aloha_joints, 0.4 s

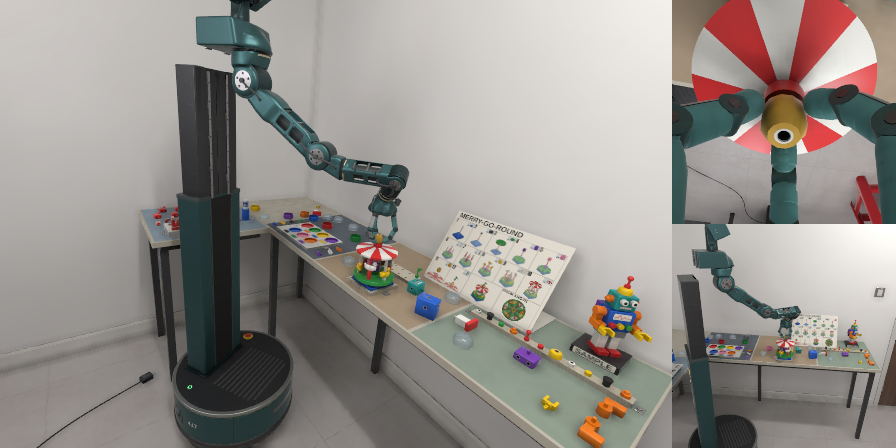R joints -4 46 44 34 -112 60, 564 89 986, 0 0 -100, 65 -76 0, 30, tips 0 -23 152, 21 12 152, -20 12 152. Torso joints 830. Base. Camera 834 -993 1391, -36 88 -32, 91 40 9
[-0.067, 0.804, 0.762, 0.589, -1.962, 1.053, 0.20, 0.000, -0.023, 0.152, 0.021, 0.012, 0.152, -0.020, 0.012, 0.152, 0.830, 0.000, 0.000, 0.000]

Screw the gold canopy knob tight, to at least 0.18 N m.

[-0.045, 0.697, 0.970, 0.689, -1.840, 1.404, 0.08, 0.000, -0.016, 0.149, 0.010, 0.006, 0.148, -0.010, 0.006, 0.148, 0.830, 0.000, 0.000, 0.000]
